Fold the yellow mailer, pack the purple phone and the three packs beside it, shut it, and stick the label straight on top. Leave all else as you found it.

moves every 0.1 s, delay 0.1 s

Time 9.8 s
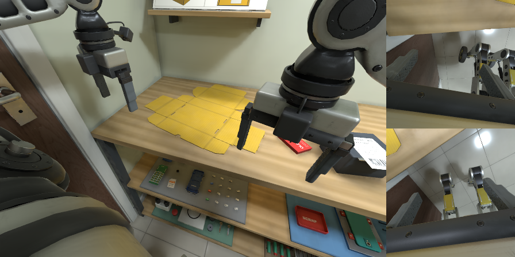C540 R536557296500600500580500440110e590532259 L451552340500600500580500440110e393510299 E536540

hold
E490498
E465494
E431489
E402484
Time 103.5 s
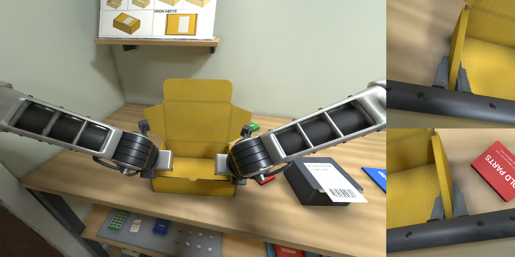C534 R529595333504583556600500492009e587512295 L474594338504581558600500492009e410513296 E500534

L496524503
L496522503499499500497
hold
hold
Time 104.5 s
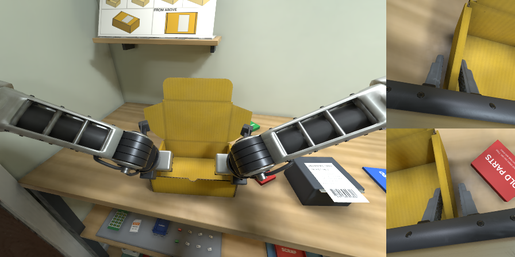C534 R529594332504584555600500493028e587510294 L473594337503583556600500494028e410512294 E500534

R503456486491505503500 L497459483490498498500
R508456486490511505506 L495458482487494496503
R516465490491519508500 L491466487487488492500
R521476494493525510507e519492481 L487476493487483488503
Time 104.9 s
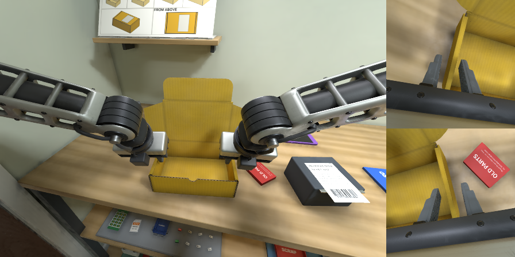C534 R530577327504590544599503484037e593501286 L471579331504590544600497498031e405503287 E500534

R524484497495528510500 L484485498487480486500
R525487498496529509506 L484488500488478486503
R525488498496529509500 L485490501489478486500
R525489499497528510507 L485491501489478485500
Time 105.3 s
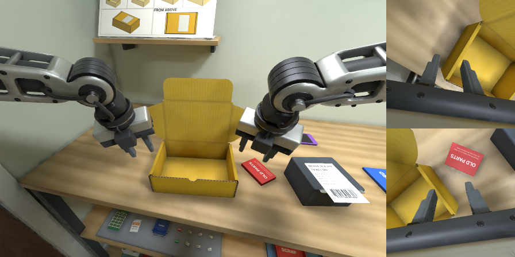C534 R540569325506594534584514447050e601500278 L465571329512595528594480528037e396504281 E500534

R524489499497528510500 L484491501489478485500e483508485
R524489499497528509506 L485490502489478486505e485506486
R524489498497528509500 L486490502490479486500e486507486
R525490498497528509506 L486491502490480486500
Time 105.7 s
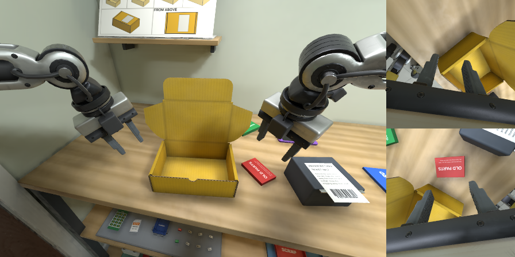C534 R551563324505596527552521417063e609502271 L459566330525595519574469560042e389508275 E500534

R527493498497528509500e515507482 L487492502491482488500
R530496499498528509505e515508481 L490493501493486491500
R534500499499528509500 L495497501496492495500
R539505498500529508505 L499499500499498499505
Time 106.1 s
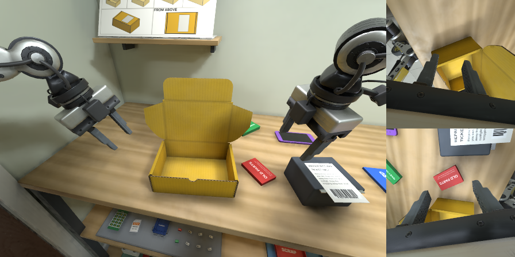C534 R562560323502598522509522403074e615505263 L453562330537592515549467581042e384511269 E500534

R544510497501529507500e521530475 L500501500500500500500
R547514497501529506505 L500500500500500500497
R549515497501529506500
R549515497501529506504
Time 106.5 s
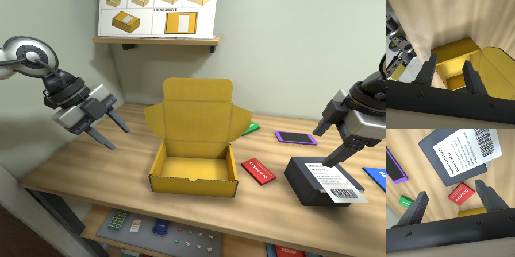C534 R581563322500597522465521409084e624517252 L453562330538591514546468583044e383511269 E500534

R549516497502529506500
R549516497502529506505 L500501500
R549515497502528507500
R549514497502528507505
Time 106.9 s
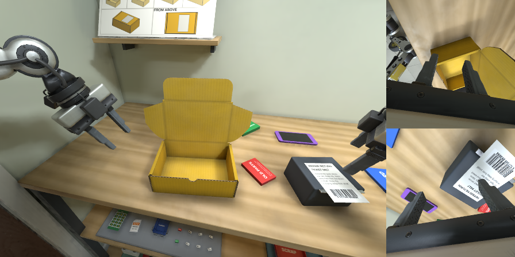C534 R602570320501597525428517433093e628528241 L453562330538591514546468582044e383511269 E500534

R548514497501529506500
R548514497501529506504
R549515497502529506500
R548515497502528506503
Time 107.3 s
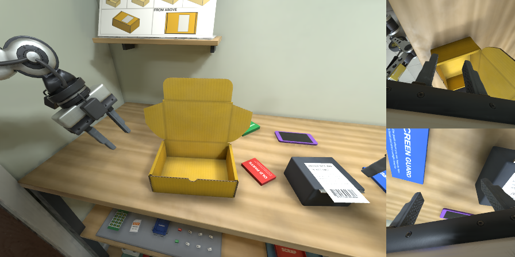C534 R623576319501597526405509470102e629535234 L453562330538591514546468582044e383511269 E500534

R542513498501525505500
R534510498501520504500
R524507499501514503500
R516504499501510502500
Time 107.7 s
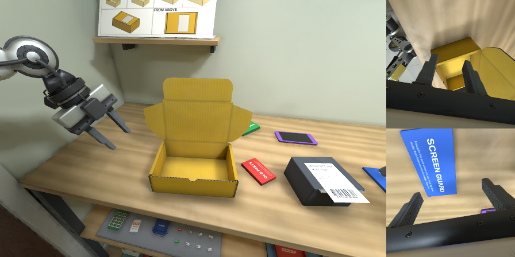C534 R641582318503596527400501507105e629537232 L453562330538591514546468582044e383511269 E500534

R508502500
hold
hold
hold
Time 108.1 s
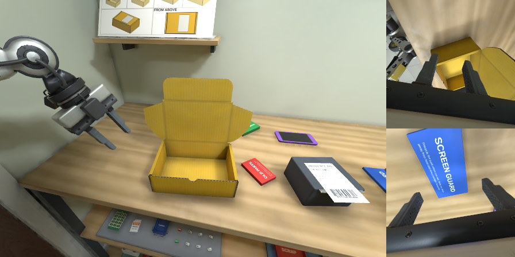C534 R646583317504596528401499516105e629537232 L453562330538591514546468582044e383511269 E500534

hold
hold
R500499499 L500500499
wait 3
R501508499
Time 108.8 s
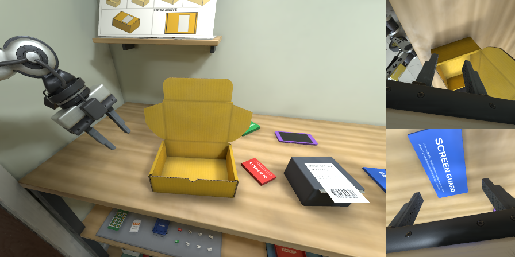C534 R646583317504596528401500516105e629537232 L453562330538591514546468582044e383511269 E500534

R503516498
R504523496
R504525496
R502523498
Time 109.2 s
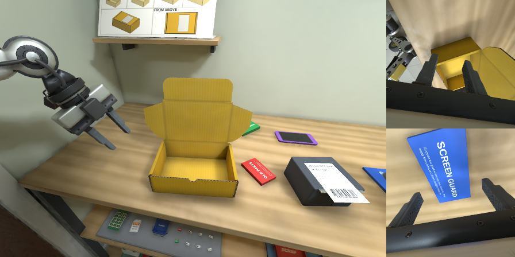C534 R647589316504596528401500516105e629538231 L453562330538591514546468582044e383511269 E500534

R501518500
R500512500
R500509500
hold
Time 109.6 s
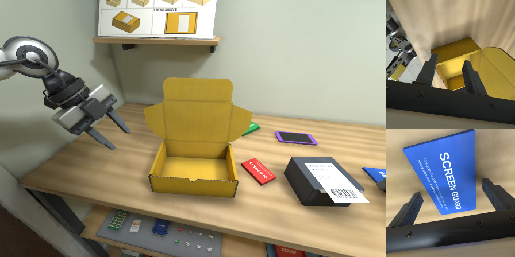C534 R647597316504596528401500516105e629538231 L453562330538591514546468582044e383511269 E500534

hold
hold
R500500500500501500474
hold
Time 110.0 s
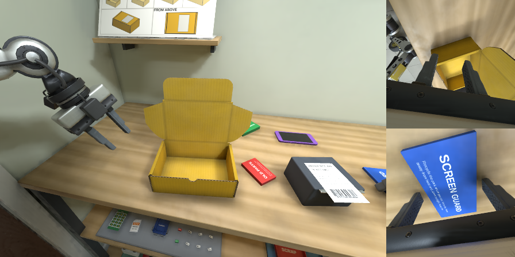C534 R647598316504596528401500516105e629538231 L453562330538591514546468582044e383511269 E500534

hold
hold
R500498500
R500494500
R500486500
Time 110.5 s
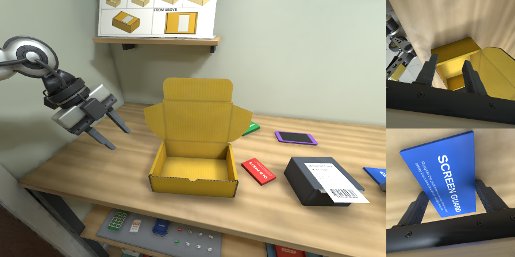C534 R647598316504596528401500517083e629538231 L453562330538591514546468582044e383511269 E500534

R500479500
R500480500
R500490500
hold
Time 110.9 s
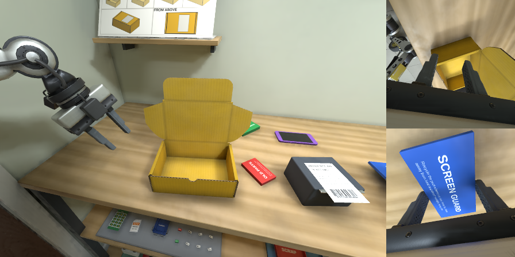C534 R647590316504596528401499517083e629538230 L453562330538591514546468582044e383511269 E500534

R500500500
hold
R499494500500498500500
R496485500500496500500
R489478501500490500500
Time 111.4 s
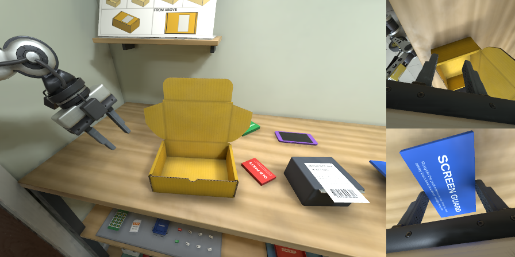C534 R647589316504596528401500516083e629538230 L453562330538591514546468582044e383511269 E500534

R479478502500480500500
R471481503499473500500
R469485503499471500500
R467487503500471500500
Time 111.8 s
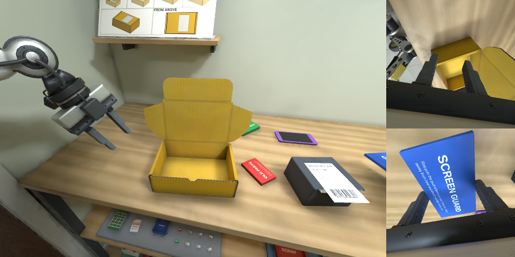C534 R639580317497596527401500489083e629537231 L453562330538591514546468582044e383511269 E500534

R463488503500471500500
R457489503500472500500
R451492503500475501500
R448495504500479501500
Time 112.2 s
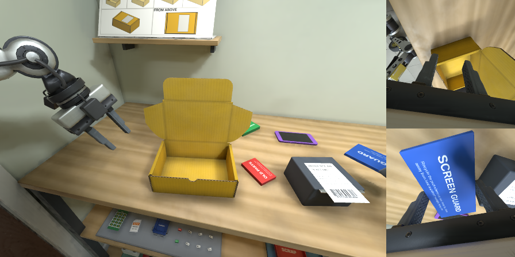C534 R623575318486596524414500449083e629535234 L453562330538591514546468582044e383511269 E500534

R447498505500482501500
R446499505500484500500
R446500504500485500500
R446499504500485501500e495486522
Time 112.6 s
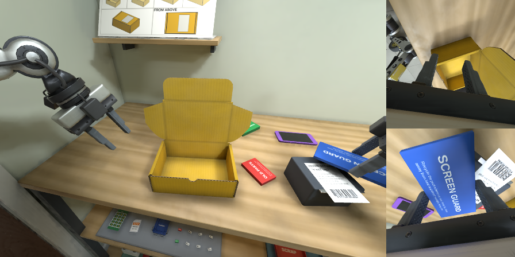C534 R600574320480596519432500426083e629531241 L453562330538591514546468582044e383511269 E500534

R446499505500485501500e492482528
R447498505500485500500e490482530
R447500505500485500500e488485532
R447500504500485501500e485485533
